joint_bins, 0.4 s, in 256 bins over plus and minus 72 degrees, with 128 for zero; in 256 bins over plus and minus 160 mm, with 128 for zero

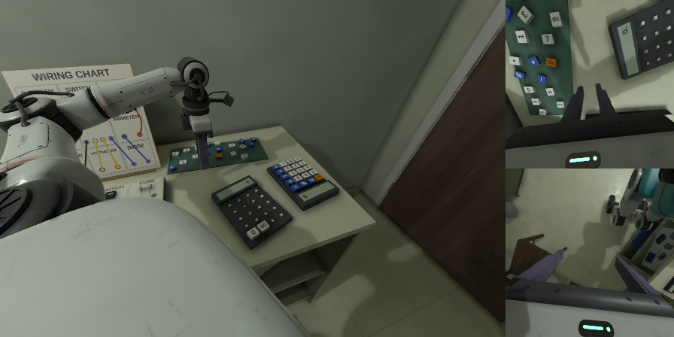R joints 12 128 16 99 -46 108 -162, 300 -410 325, 0 0 -100, 0 100 0, 128. L joints 104 95 -94 107 -89 104 -7, 315 519 72, -8 2 -100, -31 -95 1, 30. Torso joints 257. Base. Head 49 40. Camera 126 64 436, 51 57 -64, 75 -66 0

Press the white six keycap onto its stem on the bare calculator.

128 128 128 127 128 128 128 255 128 124 126 94 120 125 90 60 127 128 128 128 128 128
